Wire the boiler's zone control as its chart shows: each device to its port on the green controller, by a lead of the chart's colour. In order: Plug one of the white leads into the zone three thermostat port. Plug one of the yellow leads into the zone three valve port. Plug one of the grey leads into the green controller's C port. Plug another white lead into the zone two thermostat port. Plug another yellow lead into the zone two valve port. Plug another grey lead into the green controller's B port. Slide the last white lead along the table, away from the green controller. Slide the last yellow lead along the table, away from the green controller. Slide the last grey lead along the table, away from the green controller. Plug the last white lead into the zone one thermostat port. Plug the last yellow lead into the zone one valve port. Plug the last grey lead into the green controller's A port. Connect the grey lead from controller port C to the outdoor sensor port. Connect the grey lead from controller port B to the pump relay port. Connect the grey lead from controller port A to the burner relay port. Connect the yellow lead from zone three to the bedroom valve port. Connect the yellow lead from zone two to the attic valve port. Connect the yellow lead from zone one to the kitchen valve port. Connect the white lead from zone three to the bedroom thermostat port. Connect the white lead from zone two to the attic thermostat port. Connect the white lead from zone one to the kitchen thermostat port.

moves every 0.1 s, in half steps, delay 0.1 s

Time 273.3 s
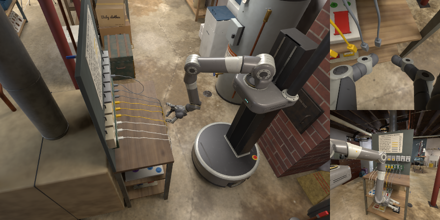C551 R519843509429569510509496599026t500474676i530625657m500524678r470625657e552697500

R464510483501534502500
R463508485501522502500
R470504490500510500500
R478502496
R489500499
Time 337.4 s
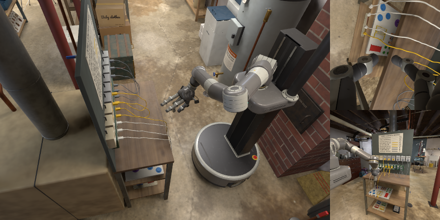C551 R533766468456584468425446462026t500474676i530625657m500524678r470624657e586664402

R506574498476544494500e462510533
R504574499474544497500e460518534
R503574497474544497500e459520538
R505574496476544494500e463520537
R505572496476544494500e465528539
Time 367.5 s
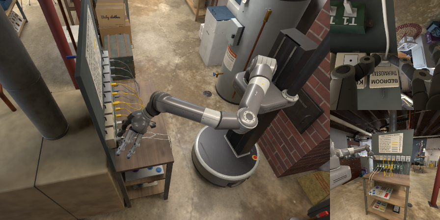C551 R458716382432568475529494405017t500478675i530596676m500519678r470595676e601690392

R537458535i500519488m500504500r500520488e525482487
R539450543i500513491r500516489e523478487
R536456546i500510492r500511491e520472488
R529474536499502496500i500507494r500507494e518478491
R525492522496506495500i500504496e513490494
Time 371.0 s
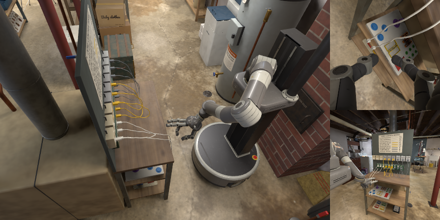C551 R541801439439575472423453543026t500474675i530625657m500524678r470624657e599676392

R505572495476542496500
R503572495476542496500e476542517
R505572495476542496500e480544516
R505572495476544496500e477544521
R504572493474544497500e475544523
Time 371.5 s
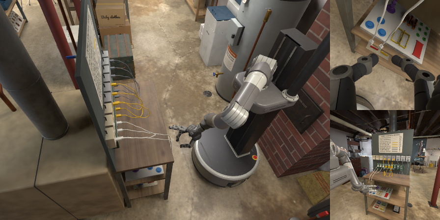C551 R542822437432571481448471580026t500474675i530625657m500524678r470624657e591687398

R503570495476542494500e478544525
R503562495478536496500
R503552495482530497500
R503536497487522497500
R501522498491514498500
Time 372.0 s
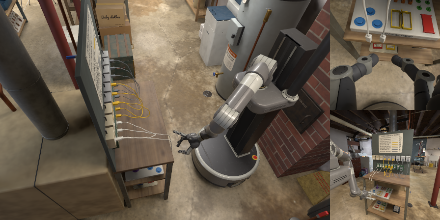C551 R542839436429570491480492598026t500474675i530625657m500524678r470624657e585699404

hold
R500502500
hold
hold
R498500501
R493500498 B497500500
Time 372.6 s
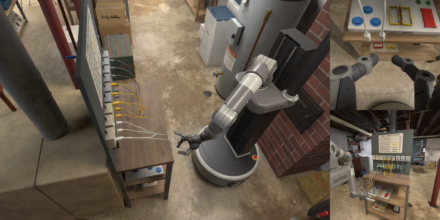C551 R542841436429570493484494598026t500474675i530625657m500524678r470624657e584700405

R488500495 B494500500
R486498495 B492500499
R480498495500502500500 B490500499
R473500493 B487500498
R473500493 B486500498
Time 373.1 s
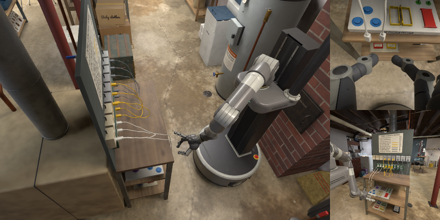C551 R542841436429570493484494599026t500474675i530625657m500524678r470624657e586699407

R473498493e498494501 B486500498
R473500491e499492498 B486500499
R476500488e496494501 B487500499
R479498491e496492501 B489500499
R481498493 B490500500
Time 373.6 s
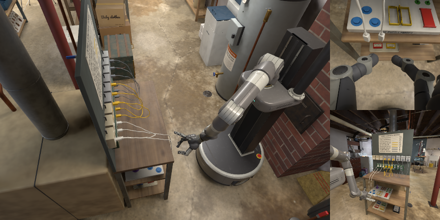C551 R542841436429570493485494599026t500474675i530625657m500524678r470624657e592698411

R488500493 B493500500
R493500496 B496500500
hold
R499500498
R501500498500498500500
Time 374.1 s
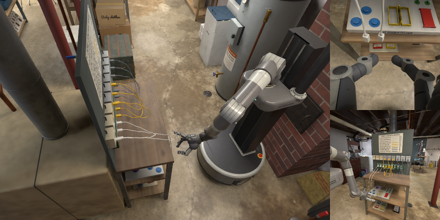C551 R541841436429570493485494599026t500474675i530625657m500524678r470624657e594698412

hold
hold
R498500501500502500500 B500500500
R493502496500508500500
R485506492499518502500
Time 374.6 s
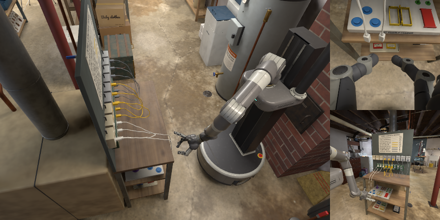C551 R541841436429570494485494599026t500474675i530625657m500524678r470624657e594698412

R473508487499530502500
R466512482499538502500
R464512481499542502500
R464512483501540502500
R465510485500528500500
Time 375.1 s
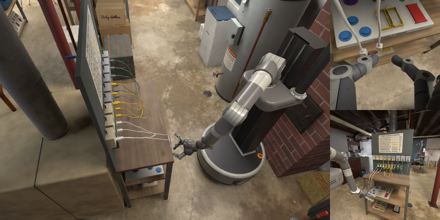C551 R533844432429568516517496598026t500474675i530625657m500524678r470624657e597699410

R468508488500516500500
R473504493
R480502495
hold
hold
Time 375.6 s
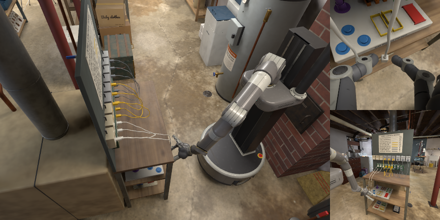C551 R525846430431568523528495596026t500474675i530625657m500524678r470624657e597702411

hold
hold
R498498501
R496498501501502498500t500503500m500496500
Rm500495500
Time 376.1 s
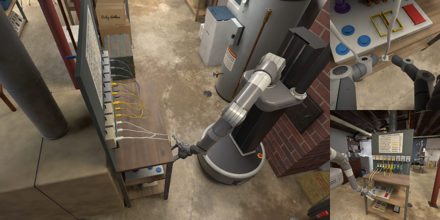C551 R525845430431568523528495596026t500474675i530625657m500524678r470624657e597702411

Rt500504500
Rt500504501m500495500
Rm500495500
Rt500504500m500495500
Rt500505500m500495500
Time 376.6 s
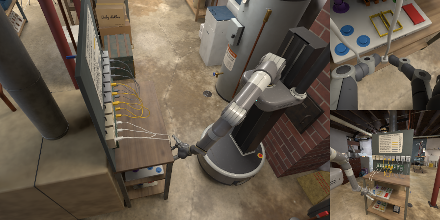C551 R525845430432569524528495596014t500479676i530625657m500517678r470624657e597702411

Rt500501500m500499500
Rt500508497i500496503m500487494r500497503
Rt500516493i500493506m500475488r500494505
R501498502500498500500t500521490i500493506m500468483r500493506
R505494505502494499500i500492506r500492506
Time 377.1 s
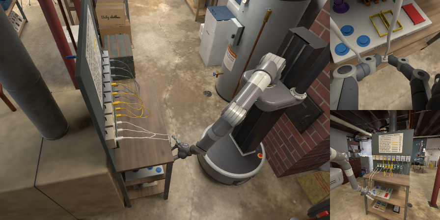C551 R525845430432569524528495596009t500482676i530620661m500514677r470620660e597702411

R510490508506490500500t500521491i500492506r500492506
R518480514512480499500i500492506r500492506
R528468519516470500500i500492505r500492505
R536460525520462499500i500492505r500492505
R539456529522456498500i500492505r500492505
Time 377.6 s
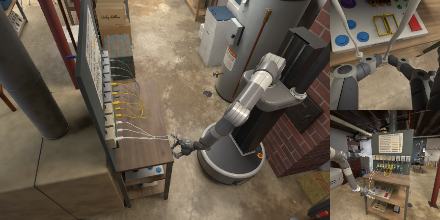C551 R530840434428567517509484598008t500482675i530608669m500514677r470608669e599698408

R539454529522456498500i500492505r500492505
R535452528523456500500i500493504r500492504
R527450524525454499500
R518444522524454497500e517472485
R507440519524456497500i500498500r500497501e513468488
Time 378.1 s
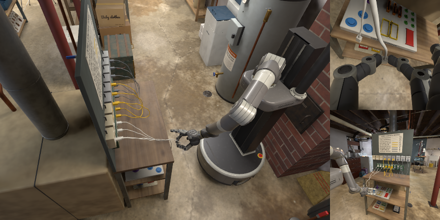C551 R540826441426567500467463587008t500482675i530598675m500514677r470597675e602689404

R499436513525456499500
R495434512523456500500i500498501
R495432512522454498500
R495432512524454497500e504458499
R492434510524456497500e511460495
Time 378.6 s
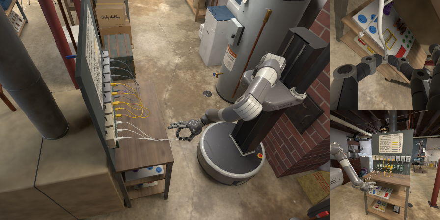C551 R540807444431570484434447553008t500482675i530596676m500514677r470595676e604678402

R492434510522456498500e508462498
R493432512523454500500e504462501
R492432510523456500500e508462500
R494432508522456498500e513464496
R494434510524456497500e514466498
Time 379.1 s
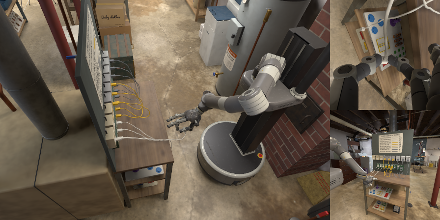C551 R538789446441576473420441508008t500482675i530595676m500514677r470595676e607667401

R492434510524456497500e514468498
R492432510524456497500e516474498
R489432505522456498500e517480495
R479434500523458502500e521488492
R467436494524460506500e524494489
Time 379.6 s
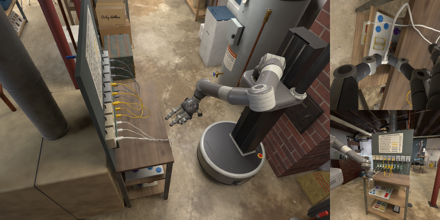C551 R537770449456584469426446460008t500482675i530595676m500514677r470595676e612659400

R452436484524466510500e527502486
R437438476520470513500e525506485
R427438470521472517500e521516486
R421438468520472519500e515520487
R423440467520472519500e508520492
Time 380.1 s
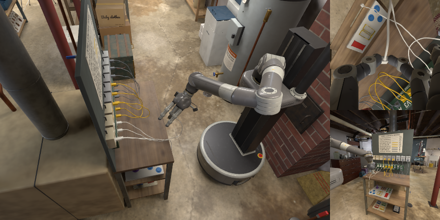C551 R521752443455586474450452428008t500482675i530595676m500514677r470595676e618660396

R423440467520474521500e503520495
R421438468520474521500e499522496
R423440467520472521500e492522500
R423444469520472521500e485522504
R421448470520474519500e481526505
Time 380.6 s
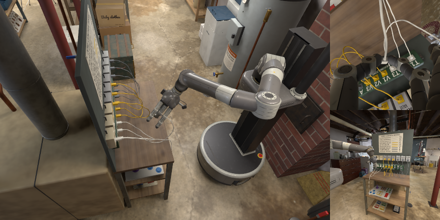C551 R498735434446581478481462409008t500482675i530595676m500514677r470595676e618665395

R420460472520474519500e474528509
R420472472518472522500e468534513
R420484474518472522500e465540516
R421490476520474521500e464544518
R428494478517476518500e466542520
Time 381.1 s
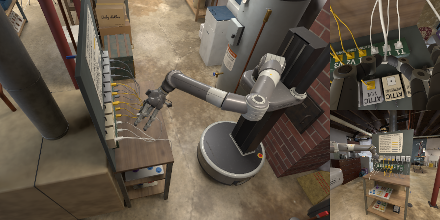C551 R476727427438575478511481402008t500482675i530595676m500514677r470595676e609674399

R439496484513478515500
R458498489510486512500
R473496493505492509500
R491500496502496506500
hold
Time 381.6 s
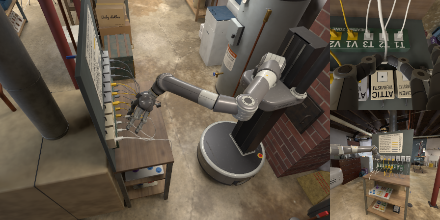C551 R463725423434571476527493404008t500482675i530595676m500514677r470595676e601680404

hold
hold
R491490498
R481478497499498502500
R468466496499498504500
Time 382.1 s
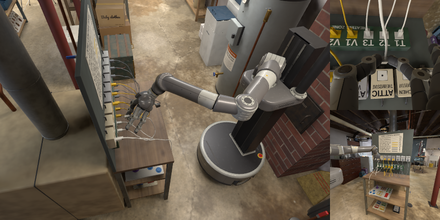C551 R461724422433570476527493404008t500482675i530595676m500514677r470595676e601681404

R462462496500498506500
R467472494e478500517
R476486496
R487496497
hold
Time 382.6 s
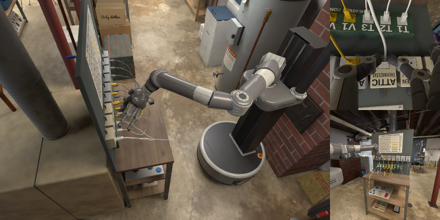C551 R453717421431568475529494404008t500482675i530595676m500514677r470595676e595679409

hold
hold
R496500499501498502500
R491500498
R489500499
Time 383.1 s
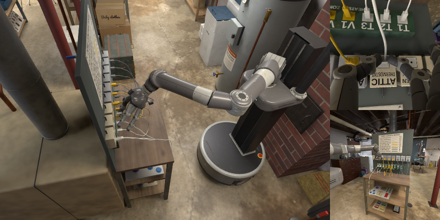C551 R452717421431568475530495405008t500482675i530595676m500514677r470595676e595679409

R487500497
R482500497
R478500496
R478500496
R476500494
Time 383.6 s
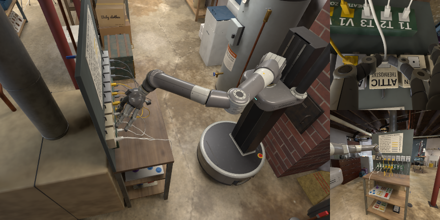C551 R449717420431568475530495405008t500483675i530595676m500514677r470595676e592679412

hold
R484500496
hold
hold
R496500499
R507502502
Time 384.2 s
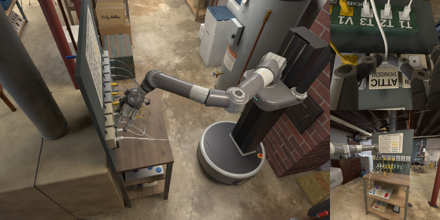C551 R449717420431568474530495405008t500483675i530595676m500515677r470595676e591678413

R507502502
hold
hold
R492500500
R483500498
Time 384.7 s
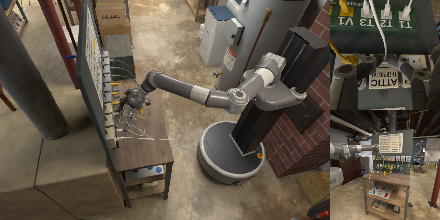C551 R449717420431567475530495405008t500483675i530595676m500514677r470595676e592678412

R482500497
Rt500515494i500499500m500476489
R491500498t500505498i500499500m500491497
R498500501t500499500i500501500m500501500e503508497
R500500500t500497500i500501500m500501500
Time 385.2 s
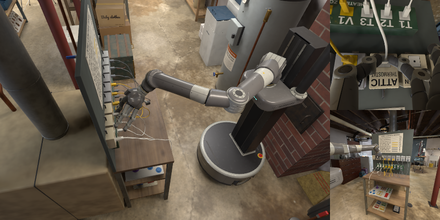C551 R449717420431568474530495405010t500483675i530594677m500516678r470595676e591678413

R500500500t500496500m500502500
R502498501t500496500m500503500
R507494504t500493501i500514492m500507500r500512494
R520478513t500495501i500521487r500518490
R532462524i500520487m500504500r500517490
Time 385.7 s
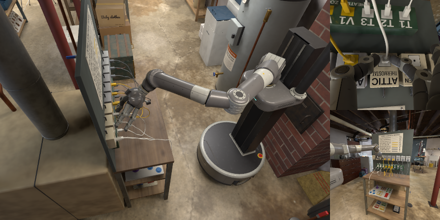C551 R450716421431567474530495405022t500476676i530603673m500522678r470601673e592679412

R540452539i500515489m500501500r500516489
R540454547t500499500i500510492r500512491
R531468537499502498500r500509493e511480493
R525484522497504497500r500505496
R533504507494508493500i500502498
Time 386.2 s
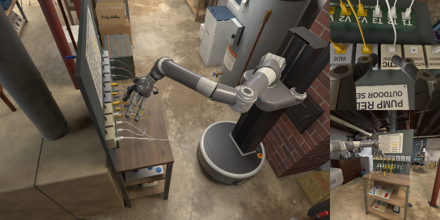C551 R459705431430567475529494404026t500474676i530623658m500524678r470623659e597671408

R549518499491512490500r500501499
R570526497486520485500
R584534496483524482500e556488464
R590538496482526480500e559490465
R593542497482526478500e560484469
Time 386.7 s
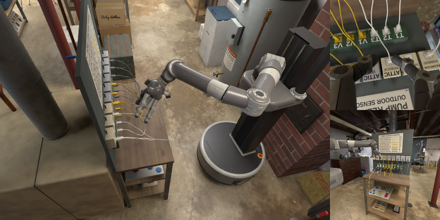C551 R477712430435572477511479403027t500474676i530624657m500524678r470624657e608667401

R593546497480526479500e559480473
R589550498480526479500e552480479
R583556500482526478500e547482483
R580562503482526478500e540486487
R578566503480526479500e533486491
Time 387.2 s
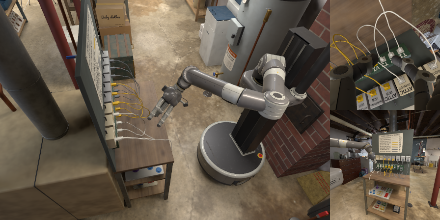C551 R502726430443579477481461410027t500474676i530625657m500524678r470624657e624663393

R578568503480526479500e528484494
R578568503482526478500e526484495
R578568503482526478500e524486496
R576566504480526479500e518484497
R574566505480526481500e509484502
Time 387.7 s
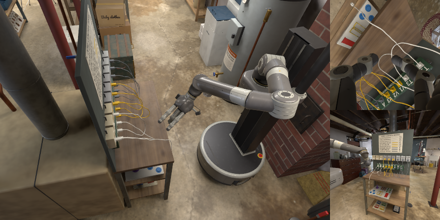C551 R524745430452584475451451428027t500474676i530625657m500524678r470624657e632659391

R569568504480526481500e501484504
R561568504479528483500e495488504
R544570502477532486500e483500505
R529570500476536490500e475506507
R516572500475540492500e471514506
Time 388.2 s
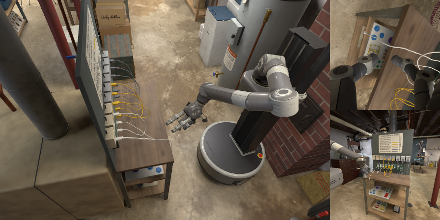C551 R541765431457585469427447457027t500474676i530625657m500524678r470624657e632656392

R508572498474542495500e468520505
R503572497474542497500e468526505
R503574497476544496500e471532506
R505574496476544496500e472534506
R505572496474542497500e474536503
